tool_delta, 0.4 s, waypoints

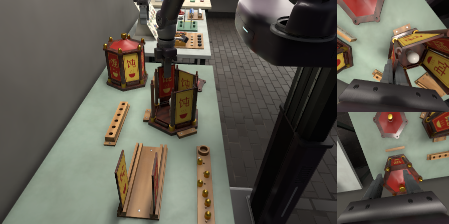R -107 327 1178, -1 100 0, -9 0 -100, 55. L -3 471 910, 0 100 0, 40 0 -92, 9. Base. Camera 646, 1 59 81, 100 -1 0

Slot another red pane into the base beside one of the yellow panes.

R500500500500500500500 L500501520501500501497 B500500500
